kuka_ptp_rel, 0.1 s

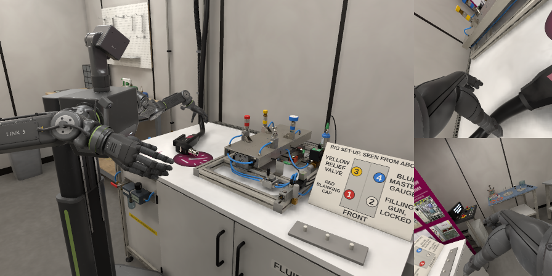R joints 77 113 -64 127 75 -31 103, 453 -410 404, 67 61 -42, 67 -74 0, 81, tips 13 -10 103, 18 89 104, 3 90 105, -11 90 102, -24 88 86. L joints -27 62 69 51 73 -71 -67, 221 805 132, -2 24 -97, -100 -9 0, 81, tips 13 11 103, 17 -88 105, 4 -89 105, -11 -90 102, -24 -88 86. Torso joints 778. Base. Camera 690 -956 650, -22 92 -33, 97 23 0

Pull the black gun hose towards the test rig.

L: PTP_REL {A1 0.74, A2 -0.78, A3 -1.09, A4 -0.31, A5 0.02, A6 0.97, A7 -0.68}
L: GRIP(79.7)
L: SET_thumb({thumb_x 0.0, thumb_y -5.1, thumb_z 1.4})
L: SET_index({index_x 0.0, index_y 2.4, index_z 0.8})
L: SET_middle({middle_x 0.2, middle_y 1.4, middle_z 0.1})
L: SET_ring({ring_x 0.0, ring_y 3.6, ring_z 0.0})
L: SET_little({little_x 0.0, little_y 2.7, little_z 1.4})
